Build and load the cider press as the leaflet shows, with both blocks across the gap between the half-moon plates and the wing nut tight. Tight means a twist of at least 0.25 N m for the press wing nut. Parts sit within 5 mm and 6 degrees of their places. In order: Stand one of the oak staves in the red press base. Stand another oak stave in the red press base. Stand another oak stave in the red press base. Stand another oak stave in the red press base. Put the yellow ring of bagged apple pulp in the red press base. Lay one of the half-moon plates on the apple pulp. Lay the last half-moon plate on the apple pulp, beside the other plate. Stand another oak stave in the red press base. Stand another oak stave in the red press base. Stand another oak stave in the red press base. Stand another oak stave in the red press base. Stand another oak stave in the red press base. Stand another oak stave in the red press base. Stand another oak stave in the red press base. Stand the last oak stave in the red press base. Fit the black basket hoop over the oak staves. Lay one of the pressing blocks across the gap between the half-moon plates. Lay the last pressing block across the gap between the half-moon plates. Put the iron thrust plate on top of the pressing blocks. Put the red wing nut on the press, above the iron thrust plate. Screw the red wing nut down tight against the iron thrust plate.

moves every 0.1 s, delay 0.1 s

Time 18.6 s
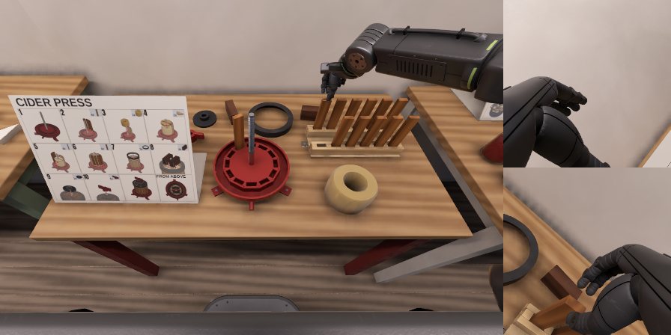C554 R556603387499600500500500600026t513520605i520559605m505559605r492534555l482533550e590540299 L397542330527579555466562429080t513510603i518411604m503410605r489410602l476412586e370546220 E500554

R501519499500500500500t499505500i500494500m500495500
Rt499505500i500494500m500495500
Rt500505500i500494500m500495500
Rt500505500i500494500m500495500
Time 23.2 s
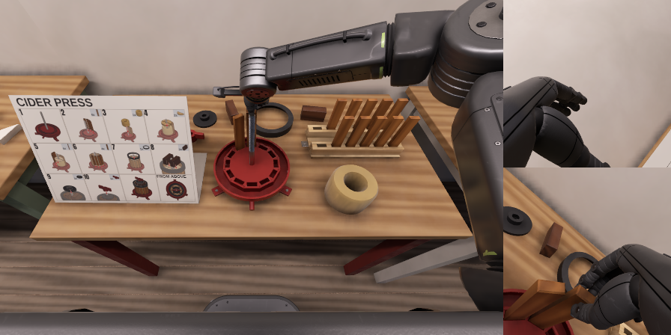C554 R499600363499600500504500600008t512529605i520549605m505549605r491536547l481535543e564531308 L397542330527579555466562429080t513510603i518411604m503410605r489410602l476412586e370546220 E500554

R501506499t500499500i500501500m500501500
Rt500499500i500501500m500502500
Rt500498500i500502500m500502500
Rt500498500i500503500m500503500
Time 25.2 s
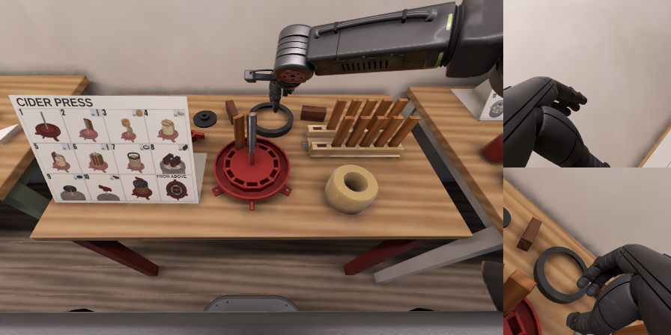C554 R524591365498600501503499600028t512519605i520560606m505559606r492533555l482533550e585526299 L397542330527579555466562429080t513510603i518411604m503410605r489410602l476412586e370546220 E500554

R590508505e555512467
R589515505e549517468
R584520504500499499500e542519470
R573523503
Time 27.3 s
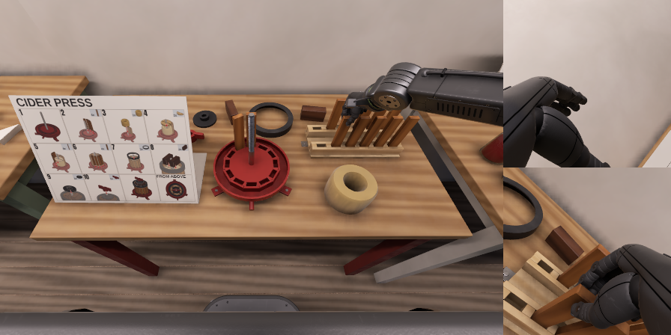C554 R568609368500600500500500600008t513530605i520549606m505550605r492533550l482533546e608541285 L397542330527579555466562429080t513510603i518411604m503410605r489410602l476412586e370546220 E500554

R500500499r500500498l500500498
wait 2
R500490499r500501499l500501499
R500480499
R499470499
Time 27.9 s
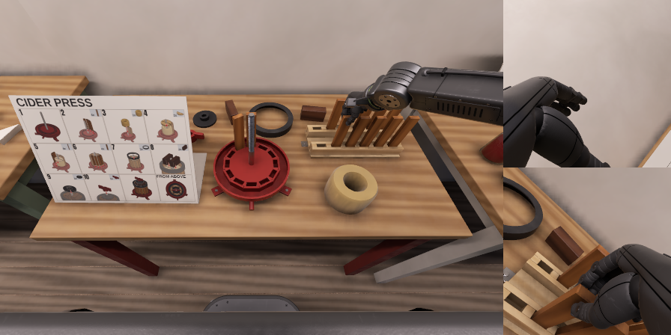C554 R568606368500600501500499600008t513530605i520549606m505550605r492534548l482534544e608540284 L397542330527579555466562429080t513510603i518411604m503410605r489410602l476412586e370546220 E500554

R497467498
R484473496500502500500t502513495r500501499l500501499e494486503
R469480495500506500500e486484511
R449487493500512500500
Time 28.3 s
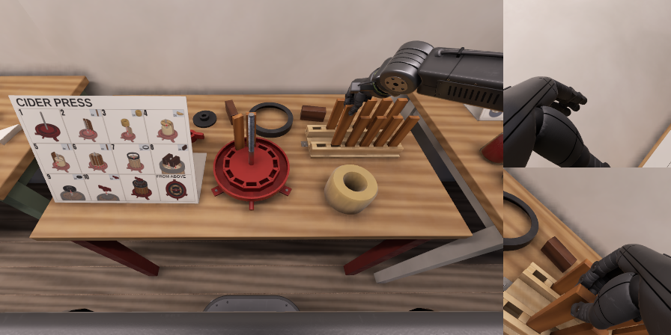C554 R564598368500600501503499600007t513530604i520550606m505550605r492535548l482535543e607536285 L397542330527579556466562429080t513510603i518411604m503410605r489410602l476412586e370546220 E500554

R432489491499517500500
R420489490500521500500t502513496i498493497r499501499e447484540
R415489489500523500500e435484542
R412490488500524500500e422478539
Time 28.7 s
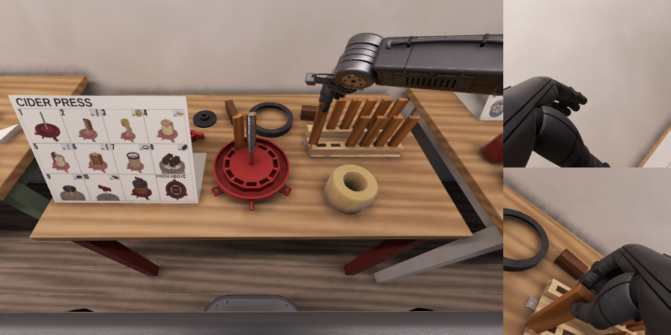C554 R540595365500600500524500597007t513530604i520549605m505550605r491536547l482535543e592531296 L397542330527579555466562429080t513510603i518411604m503410605r489410602l476412586e370546220 E500554

R414492488500523500500e411471531
R424494489500520500500e412469520
R438496490501515500500e424477511
R459501493501510500500e449490506
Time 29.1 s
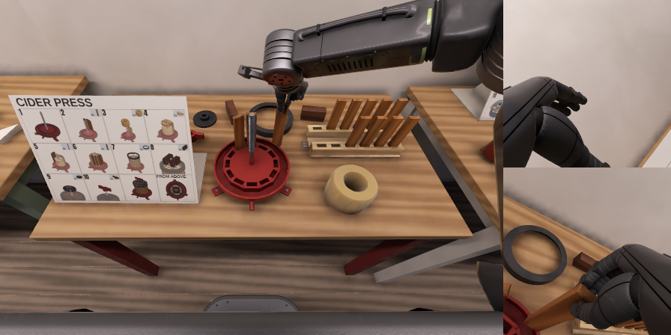C554 R514593362500600500546500589007t513530605i520550605m505550605r491536547l482535543e565522304 L397542330527579555466562429080t513510603i518411604m503410605r489410602l476412586e370546220 E500554

R477506495
R491507498
hold
R500501499
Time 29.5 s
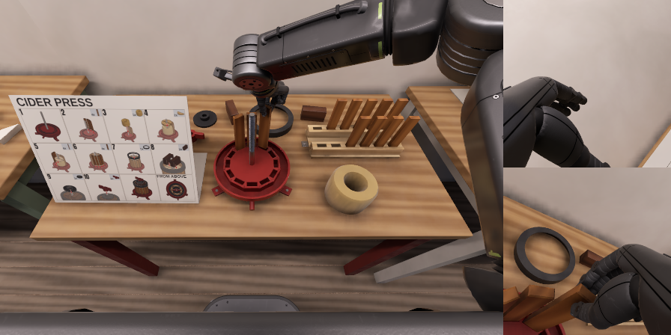C554 R508595361500600501550499586007t513530605i520550605m505550605r491536547l482535543e558522306 L397542330527579555466562429080t513510603i518411604m503410605r489410602l476412586e370546220 E500554

hold
hold
hold
hold
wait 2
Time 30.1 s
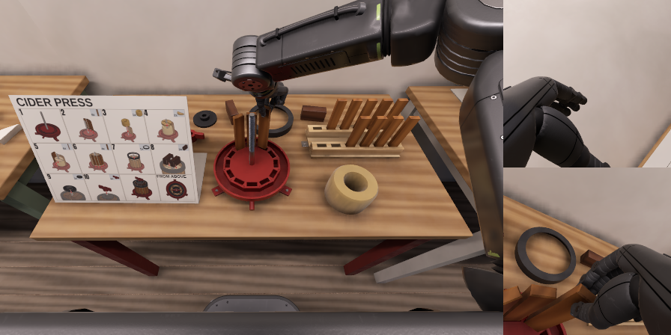C554 R508595361500600501550499587007t513530605i520550605m505550605r491536547l482535543e558522306 L397542330527579555466562429080t513510603i518411604m503410605r489410602l476412586e370546220 E500554

R502499499
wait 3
R501500499
R502501500
R503502501500499500500
R503503501
R502503500
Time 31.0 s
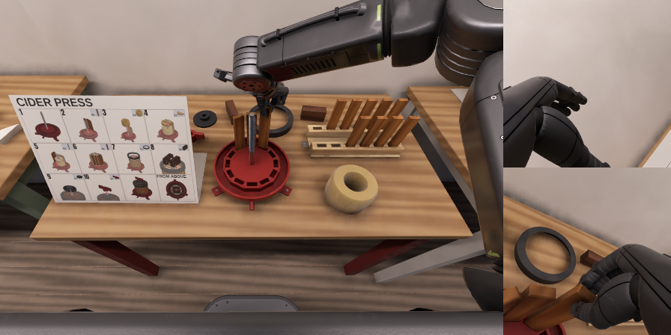C554 R508595362500600501549499587007t513530605i520550605m505550605r491536547l482535543e558522306 L397542330527579555466562429080t513510603i518411604m503410605r489410602l476412586e370546220 E500554

R501504499
R501505499
R501506498
R501507498501500500500
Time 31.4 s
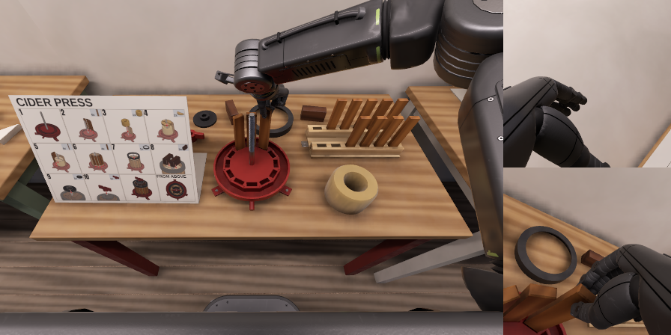C554 R508597362500600501549499587007t513530605i520550605m505550605r491536547l482535543e558523306 L397542330527579555466562429080t513510603i518411604m503410605r489410602l476412586e370546220 E500554

R500507497
R500507497502500500500
R500506498
R500506498501500499500t501510497i499495498m500495498
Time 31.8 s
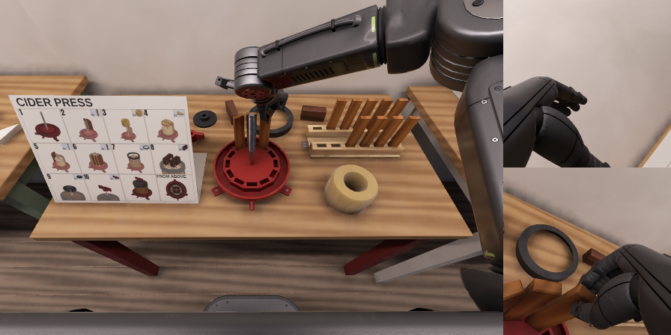C554 R508600361500600502549498587007t513530605i520550605m505550605r491536547l482535543e558525307 L397542330527579555466562429080t513510603i518411604m503410605r489410602l476412586e370546220 E500554

R500506498t500503499i500498499m500498499
R501506498t500499500i500501500m500501500
R501504499t500499500i500501500m500502500
Rt500499500i500502500m500502500
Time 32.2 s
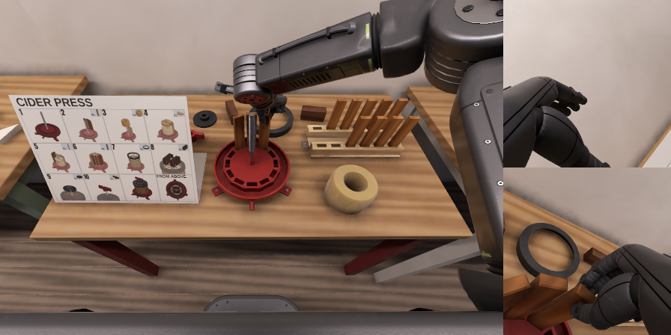C554 R508602361501600502549497587010t513528605i520551605m506551605r491536547l482535543e557526307 L397542330527579555466562429080t513510603i518411604m503410605r489410602l476412586e370546220 E500554

Rt500498500i500502500m500502500
Rt500494500i500505500m500505500r500499501l500500501
Rt500492500i500507500m500507500l500500502
Ri500506500r500500504l500499503
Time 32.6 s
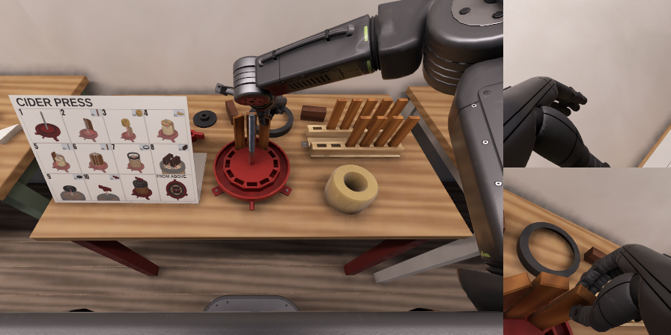C554 R508602361501600502549497587018t513524605i520555605m506555605r491535547l481535543e557526307 L397542330527579555466562429080t513510603i518411604m503410605r489410602l476412586e370546220 E500554

Rr500499503l501498505
Rr500499506
Rl500499502
Rr500500504l500500501
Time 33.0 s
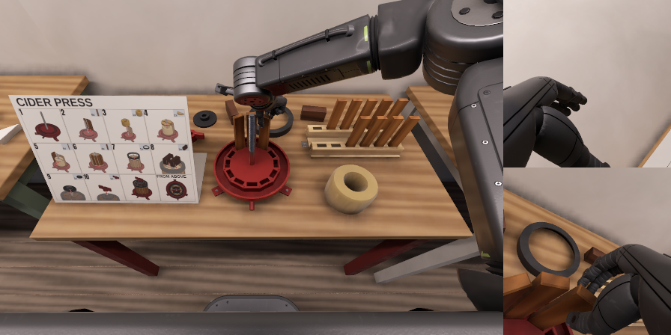C554 R508602361501600502549497587027t513519605i520559605m506559605r491534554l482533548e557526307 L397542330527579555466562429080t513510603i518411604m503410605r489410602l476412586e370546220 E500554

Rl500500501
hold
R501496499l501500501
R501487499
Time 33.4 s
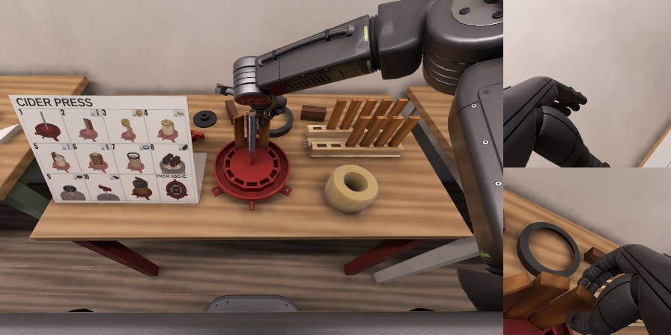C554 R508602361501600502549497587028t513519605i520559605m506559605r491534556l482533550e557526307 L397542330527579555466562429080t513510603i518411604m503410605r489410602l476412586e370546220 E500554

R503478499e503487495
R509475502501499500500e508486494
R519478507500496500500e517488493
R536485514500492501500e532493492
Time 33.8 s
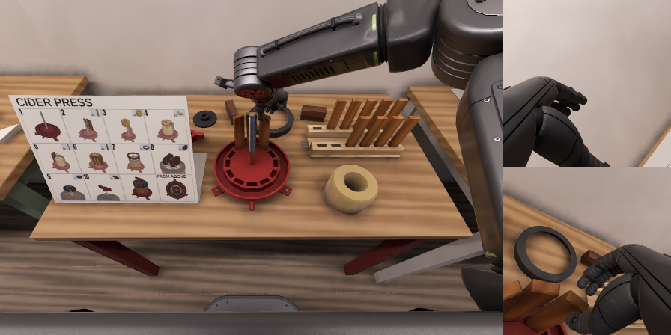C554 R509596362501600503549497587028t513519605i520559605m506559605r491534556l482533550e560522305 L397542330527579555466562429080t513510603i518411604m503410605r489410602l476412586e370546220 E500554

R553492522499487501500
R568499529499483501500e560513489
R577504533500481500500e564523487
R581508535500480500500e559526485
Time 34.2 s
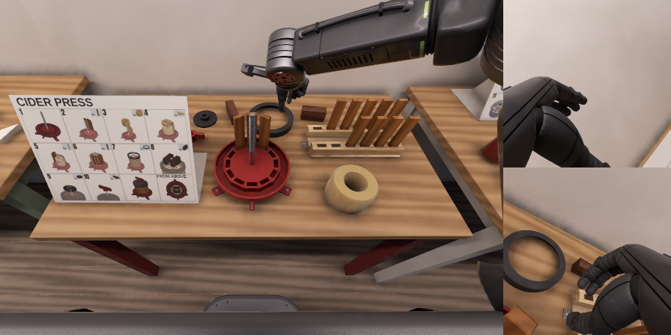C554 R529594371500600501532499595028t513519605i520559605m506559605r491534556l482533550e577524302 L397542330527579555466562429080t513510603i518411604m503410605r489410602l476412586e370546220 E500554

R582511535500479500500e550526484
R581512535500479500500e540526486
R576512532500481500500e531526488
R565512528501485500500e520525494
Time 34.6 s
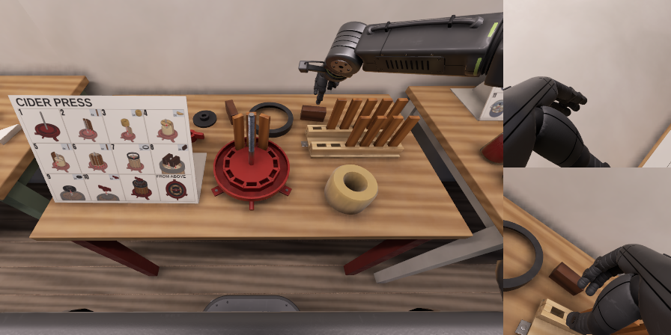C554 R552597381500600500512500599028t513519605i520559605m506559605r491534556l482533550e592532297 L397542330527579555466562429080t513510603i518411604m503410605r489410602l476412586e370546220 E500554

R550514521501490500500e511523498
R531520513501494500500e503519502
R515525506t500505500i500496500m500495500
R505525502t500506500i500495500
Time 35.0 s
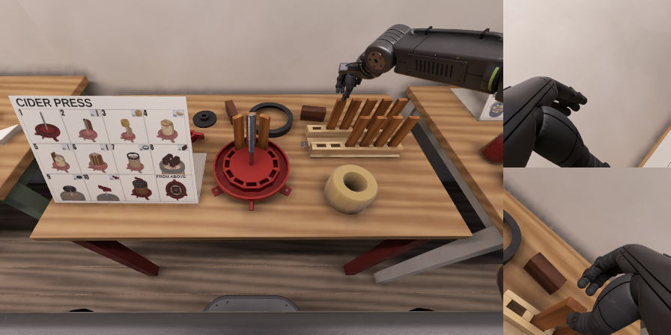C554 R567603388499600500500500600027t513519605i520559605m506559605r491534556l482533550e594539297 L397542330527579555466562429080t513510603i518411604m503410605r489410602l476412586e370546220 E500554

R501521500t500506500i500495500m500494500
R501513499t500505500i500495500m500494500
Rt500505500i500495500m500494500
Rt500505500i500495500m500494500
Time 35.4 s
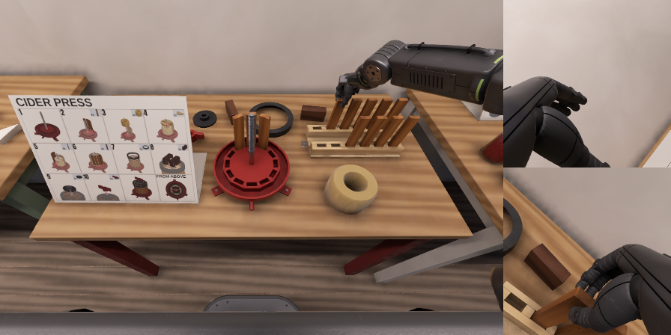C554 R568609388500600500500500600013t513527605i520553605m506551606r491534556l482533550e594542297 L397542330527579555466562429080t513510603i518411604m503410605r489410602l476412586e370546220 E500554

Ri500495500
Rt500500499i500494499m500500499
Rt500507498i500498499m499497498
Rt501512496i499498498m499495497r500500498l500500499
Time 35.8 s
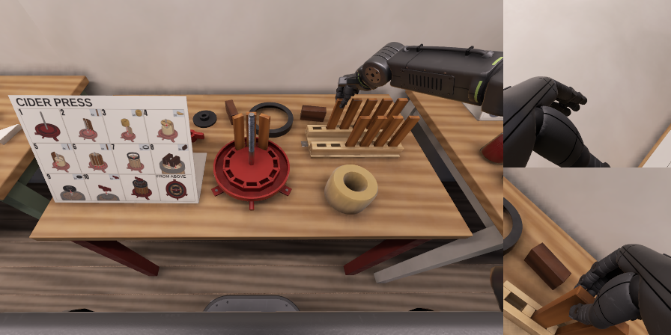C554 R568609388500600501500499600010t513526605i520548606m506549606r491534556l482533550e594542298 L397542330527579555466562429080t513510603i518411604m503410605r489410602l476412586e370546220 E500554

Rt502516495i499496498m499493497l500500498
Rr500500497
Rt501513496i499494498l501500498
Rr500500498l501501498
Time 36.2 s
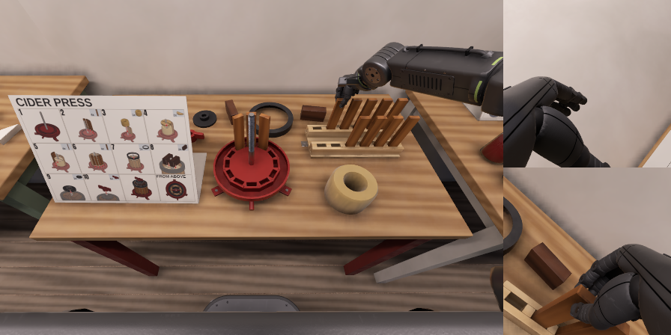C554 R568609388500600500500500600008t513529605i520550605m505549605r491534553l482533547e594542297 L397542330527579555466562429080t513510603i518411604m503410605r489410602l476412586e370546220 E500554

Rr500500498
R499499498r500500498l500500498
hold
Rr500500498l500500498
hold
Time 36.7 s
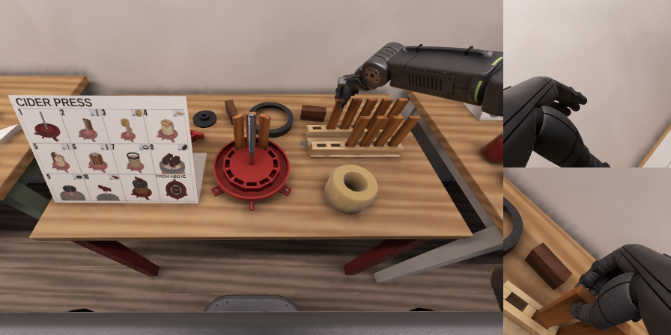C554 R568609388500600500500500600008t513529605i520549605m505549605r492534549l482534544e594542297 L397542330527579555466562429080t513510603i518411604m503410605r489410602l476412586e370546220 E500554

Rr500501498l500501498
hold
R501499499
R501491499r500501499
R501481499
R500467499500498500500
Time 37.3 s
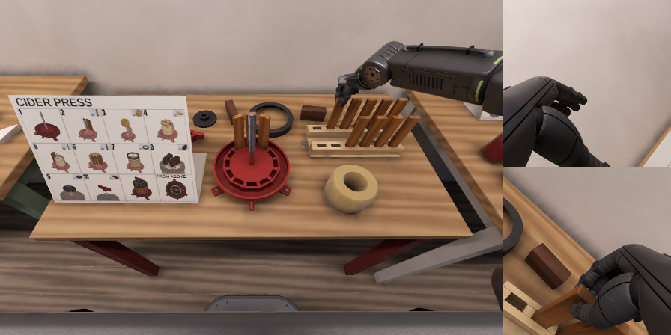C554 R568607388500600500500500600008t513529605i520549605m505549605r492535548l482535543e594541297 L397542330527579555466562429080t513510603i518411604m503410605r489410602l476412586e370546220 E500554

R499457498500495500500
R493455494500486500500
R487458490500476500500e508491492
R479466484500465500500e508497494
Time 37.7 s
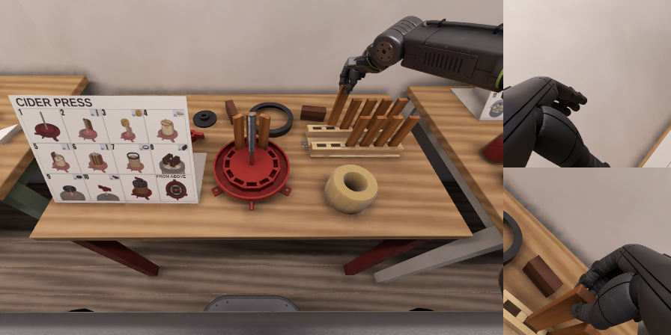C554 R565592386500600500482500598008t513529605i520549605m505549605r492536548l482535543e597537295 L397542330527579555466562429080t513510603i518411604m503410605r489410602l476412586e370546220 E500554

R471473480500458500500e506502496
R465481476500454501500e504509499
R461488474500453501500e499512504
R460494473500452501500e495513506
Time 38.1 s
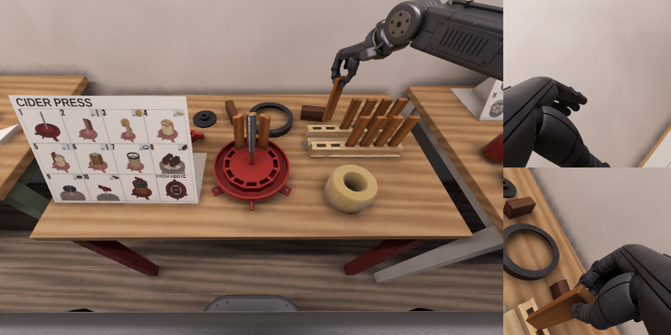C554 R555586380500600500442500581008t513529605i520549605m505549605r492536548l482535543e599538293 L397542330527579555466562429080t513510603i518411604m503410605r489410602l476412586e370546220 E500554

R459499473500452501500
R459502473500452501500
R459504472499452501500
R459506472499452501500
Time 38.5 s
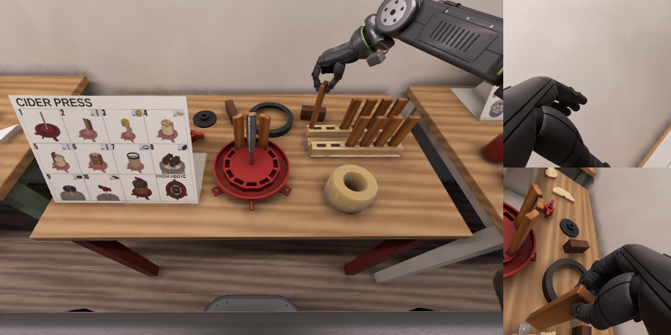C554 R542586372500600500408500540008t513529605i520549605m505549605r492536548l482535543e595542297 L397542330527579555466562429080t513510603i518411604m503410605r489410602l476412586e370546220 E500554

R459508472499452501500e469512521
R459510473500452501500e465509521
R459511473500453500500e462503519
R460512473500456500500e459498520
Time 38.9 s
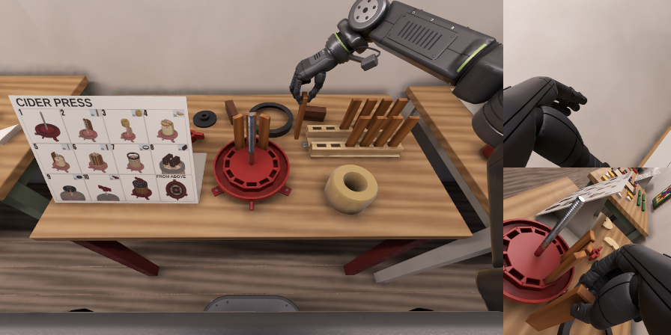C554 R528589363500600500401500487008t513529605i520549605m505549605r492536548l482535543e585545303 L397542330527579555466562429080t513510603i518411604m503410605r489410602l476412586e370546220 E500554

R460512473499460500500e458486515
R466512476499471500500e466487512
R472511481500483500500e477490507
R483508487t500513496i498493498r500501499
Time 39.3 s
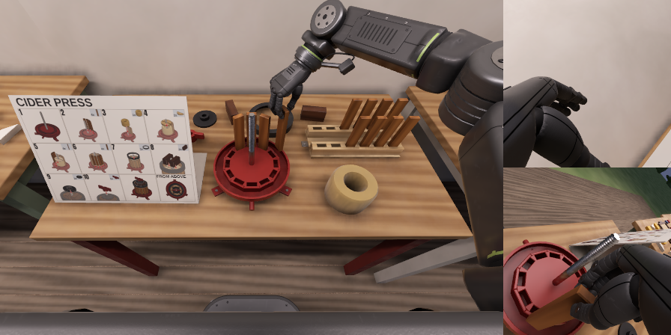C554 R517594356500600500413500452008t513529605i520549605m505549605r492536548l482535543e575542307 L397542330527579555466562429080t513510603i518411604m503410605r489410602l476412586e370546220 E500554

hold
hold
R500500498
hold
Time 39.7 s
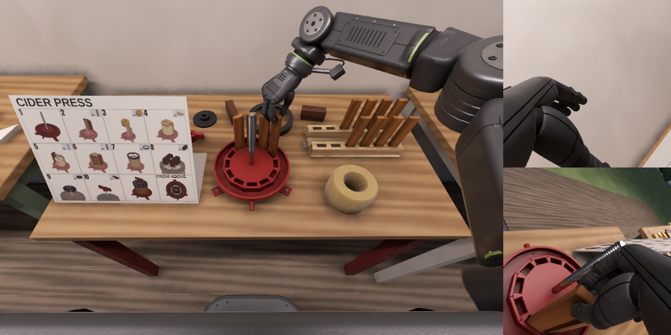C554 R514595354500600500414500450007t512529605i519549605m505549605r492536547l482535543e573541307 L397542330527579555466562429080t513510603i518411604m503410605r489410602l476412586e370546220 E500554

hold
hold
R500501498500498500500
R500502497500497500500
R500503497
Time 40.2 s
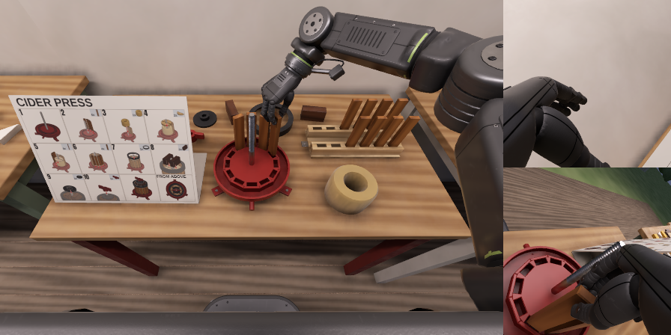C554 R514595354500600500414500449007t512529605i519549605m505549605r492536547l482535543e573542308 L397542330527579555466562429080t513510603i518411604m503410605r489410602l476412586e370546220 E500554

R500504498
R501505499
R501506499
R501506499
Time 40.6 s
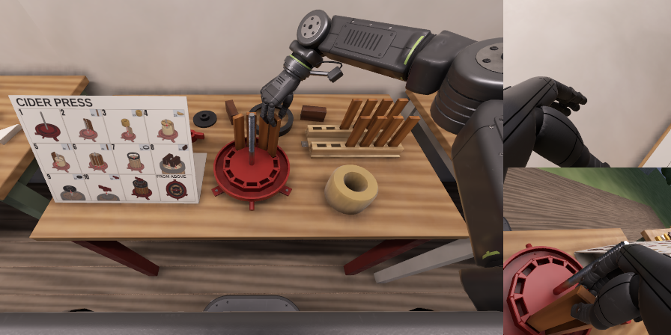C554 R514597354500600500415500448007t512529605i519549605m505549605r492536547l482535543e573543308 L397542330527579555466562429080t513510603i518411604m503410605r489410602l476412586e370546220 E500554

R501506499499500500500
R501506500m500494498
R500506500
R500506500499500500500
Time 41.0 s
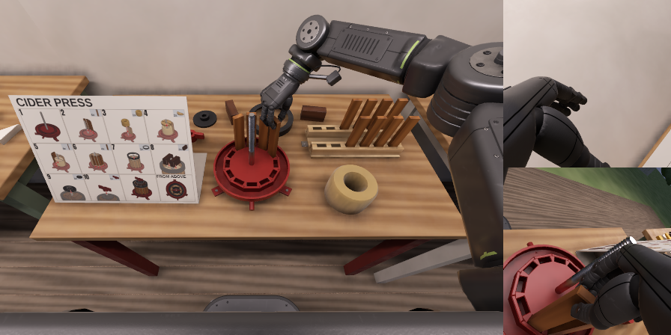C554 R514599354500600499415499448008t512529605i519549605m505549606r492536547l482535543e572544308 L397542330527579555466562429080t513510603i518411604m503410605r489410602l476412586e370546220 E500554

R501507500t500508498i500496499m500496499
R501507500t500501500i500499500m500499500
R502506499t500499500i500501500m500501500
R501503499t500499500i499502500m500502500
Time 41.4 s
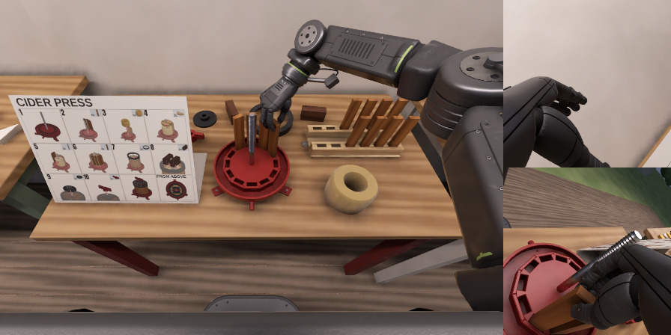C554 R513601354500600498415499448009t512528605i520550606m505549606r492536547l482535543e571546309 L397542330527579555466562429080t513510603i518411604m503410605r489410602l476412586e370546220 E500554

Rt500499499i500502499m500502499
R501500499t500498500i500503500m500503500
Rt500493500i500507500m500507500r500499502l500500501
Rt500492500i500508500m500508500r500499503l500499503
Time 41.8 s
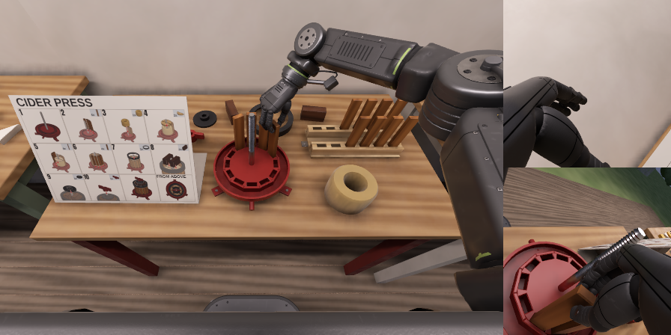C554 R513602354500600498415499448014t512526605i519553605m505553606r492536547l482535543e571546309 L397542330527579555466562429080t513510603i518411604m503410605r489410602l476412586e370546220 E500554

Rr500498506l501498504
Rl501499504
Ri501501500r500500503l500500503
Rt501500500r500500502l500500502
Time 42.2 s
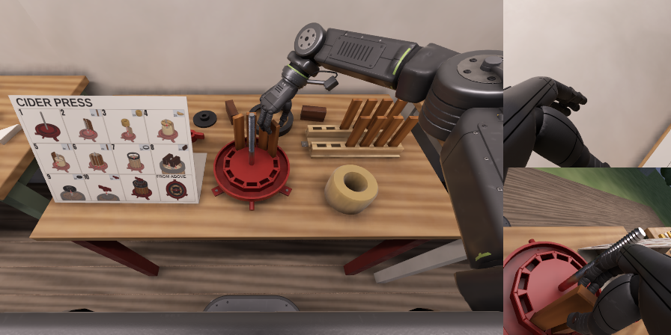C554 R514602354500600498415499448028t512519605i519560605m505560606r492534553l482533547e571546309 L397542330527579555466562429080t513510603i518411604m503410605r489410602l476412586e370546220 E500554

Rr500500502
Rl500500501
R501495499l500500501
R501486499
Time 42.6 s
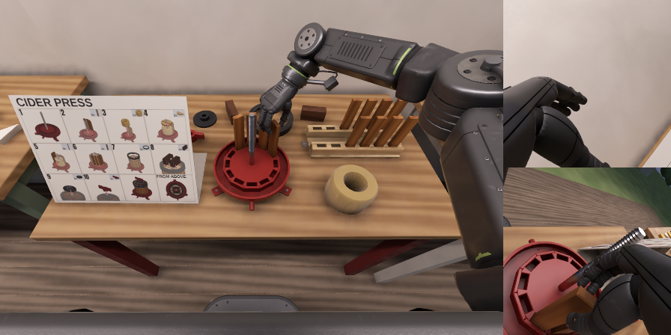C554 R514602354500600498415499448029t513519605i520560605m505560606r492534555l482533549e571546309 L397542330527579555466562429080t513510603i518411604m503410605r489410602l476412586e370546220 E500554

R504479497t500495500i500504500m500505500
R509477495500501501500t500490500i500510500m500510499e510488496
R521481490499504502500e525488490
R536485483498510504500m500505500e545489481
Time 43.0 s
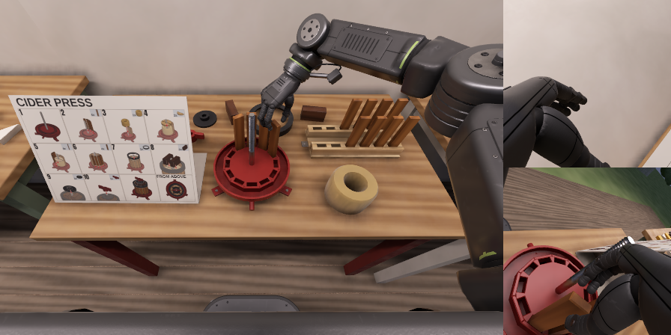C554 R515596353500600498415499448042t513512605i520567605m505567605r492534555l482533550e575542307 L397542330527579555466562429080t513510603i518411604m503410605r489410602l476412586e370546220 E500554

R553491475497516506500e565495469
R566496469496521509500e578501455
R574503465496524510500e580507444
R577509463497526511500e576513435
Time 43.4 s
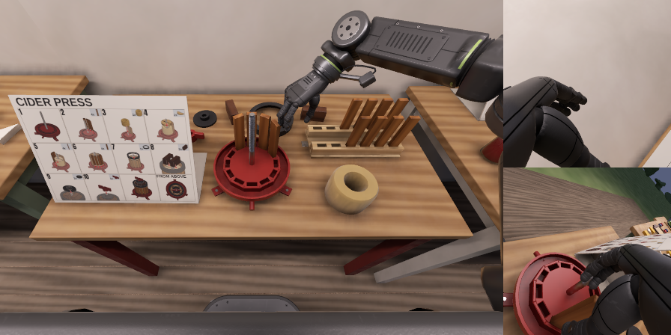C554 R532593346492600496407491464048t513509605i520570605m505570605r492534555l482533550e598541294 L397542330527579555466562429080t513510603i518411604m503410605r489410602l476412586e370546220 E500554

R577515462497527512500e569517426
R576521462498528512500
R574527463499528512500
R571533465500527511500
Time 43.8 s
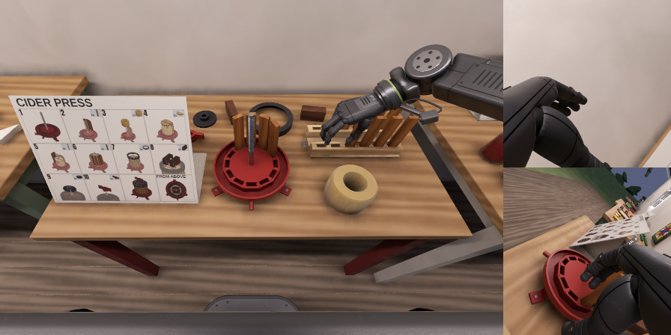C554 R559600333476597500403476499048t513509605i520570605m505570605r492534555l482533550e619548269 L397542330527579555466562429080t513510603i518411604m503410605r489410602l476412586e370546220 E500554

R564536468501524510500
R553537473501520508500
R539535480501514505500
R523531488
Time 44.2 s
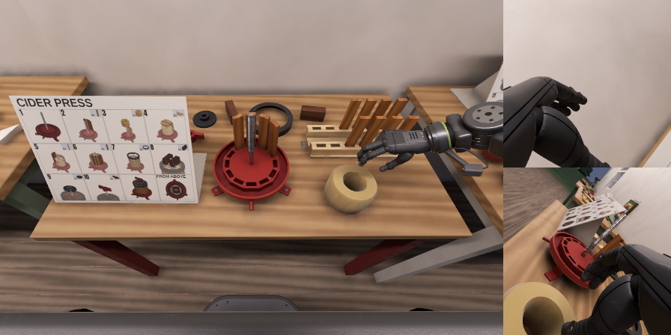C554 R577612324467594508408466522048t513509605i520570605m505570605r492534555l482533550e625553250 L397542330527579555466562429080t513510603i518411604m503410605r489410602l476412586e369546221 E500554

R510523494500503501500
R503514498
hold
hold
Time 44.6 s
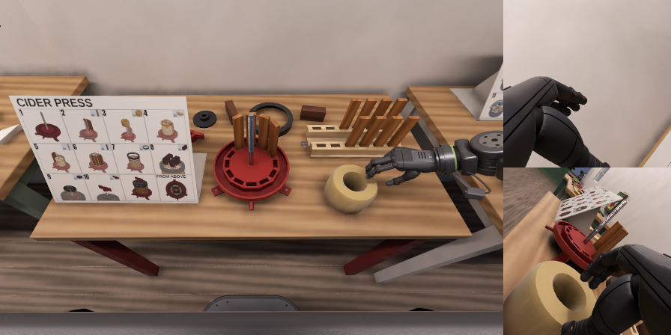C554 R579618323466594509409465524048t513509605i520570605m505570605r492534555l482533550e626554250 L397542330527579555466562429080t513510603i518411604m503410605r489410602l476412586e370546221 E500554

hold
hold
hold
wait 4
R499508500
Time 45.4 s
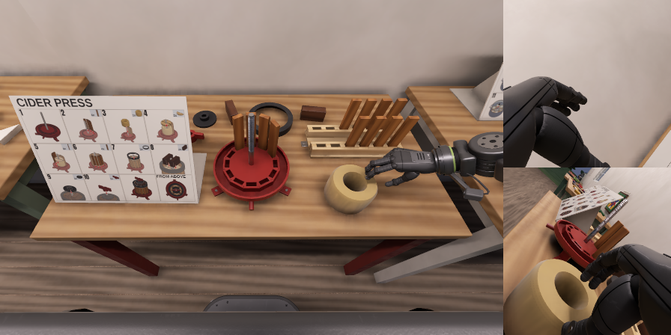C554 R579618323467594509409465524048t513509605i520570605m505570605r492534555l482533550e626554250 L397542330527579555466562429080t513510603i518411604m503410605r489410602l476412586e370546221 E500554

R498517500500501500500
R498525499
R499528499t500504500i500497500m500497500
R500525499t500506500i500495500m500495500
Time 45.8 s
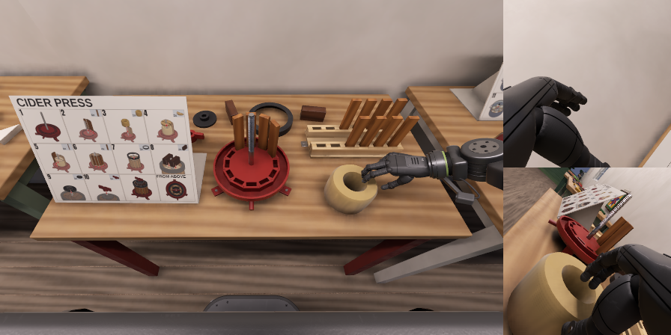C554 R579625323466594509410465525047t513510605i520569605m505569606r492534555l482533550e625556252 L397542330527579555466562429080t513510603i518411604m503410605r489410602l476412586e370546221 E500554

R500520499t500506500i500495500m500495500
R500512499t500505500i500495500m500495500
Rt500504500i500495500m500494500
Rt500505499i500497500m500497499
